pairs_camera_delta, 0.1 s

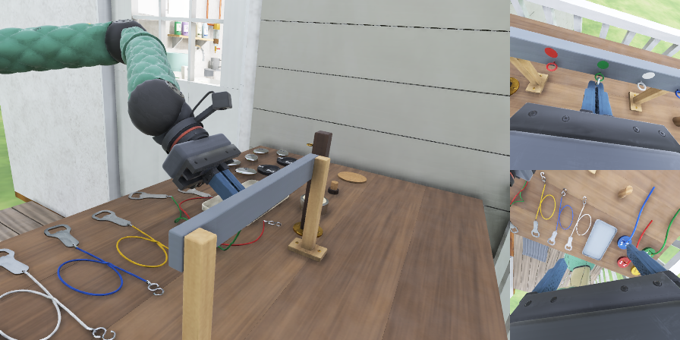R -271 -122 256, -9 94 34, 12 35 -93, 110. L -13 53 475, 67 72 -20, -51 24 -83, 3. Camera 348, 9 -94 -33

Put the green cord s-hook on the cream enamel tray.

R: position x=+0 y=+0 z=+0 rotation rx=-0.1 ry=+0.0 rz=-0.1 | L: position x=-1 y=-5 z=+0 grip=-3
